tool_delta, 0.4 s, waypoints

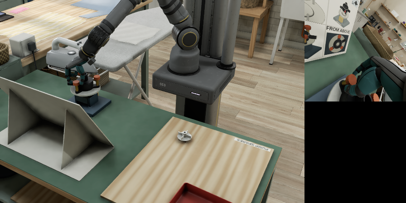R -294 677 1212, 2 100 -1, -99 2 16, 18, tips 13 18 105, 13 60 105, 5 37 62. Base. Camera 811, 0 53 85, 100 -1 0

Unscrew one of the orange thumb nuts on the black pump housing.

R501501499498500614499t499500500i500500500m500500500 B500500500
